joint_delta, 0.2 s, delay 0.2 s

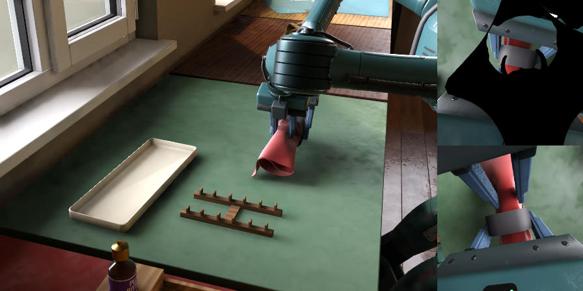R joints 110 27 -128 111 -71 34 159, 402 -26 840, 0 42 -91, 100 -1 0, 70. L joints 99 29 -109 108 99 -55 -16, 409 17 863, 0 -34 -94, -100 2 0, 29. Torso joints 328. Base. Camera 222 1093 1380, 27 -85 -46, -95 -32 2

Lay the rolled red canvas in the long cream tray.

R486499555417571573417495 L512483525416564461423495 T501 B500500500
